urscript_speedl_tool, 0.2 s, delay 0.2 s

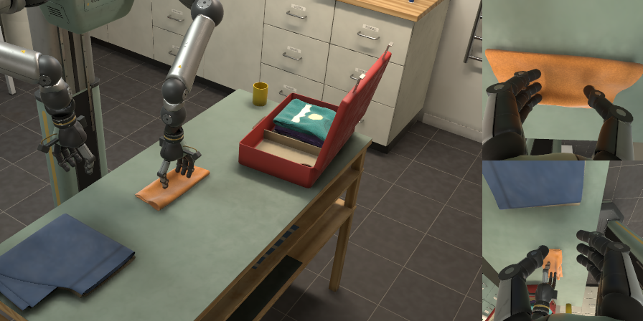R -400 990 1350, 13 99 7, -82 7 56, 45, tips 0 -32 145, 23 30 146, 0 31 146, -23 31 147. L -159 1152 1526, 0 100 0, -58 0 -82, 68, tips 0 44 145, 23 -42 146, 0 -42 146, -23 -42 146. Base. Camera 1190, 3 58 82, 100 -5 0

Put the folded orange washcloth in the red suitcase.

speedl(in_tool([0.000, 0.000, 0.000, 0.00, 0.00, 0.00]), a=5) # right
rq_move(163) # right
set_thumb([0.000, 0.000, 0.000]) # right
set_index([0.000, 0.000, 0.000]) # right
set_middle([0.000, 0.000, 0.000]) # right
set_ring([0.000, 0.000, 0.000]) # right
speedl(in_tool([-0.004, -0.001, 0.034, 0.00, 0.00, 0.04]), a=5) # left
rq_move(116) # left
set_thumb([0.000, 0.000, 0.000]) # left
set_index([0.000, 0.000, 0.000]) # left
set_middle([0.000, 0.000, 0.000]) # left
set_ring([0.000, 0.000, 0.000]) # left
set_base([0.000, 0.000, 0.00])
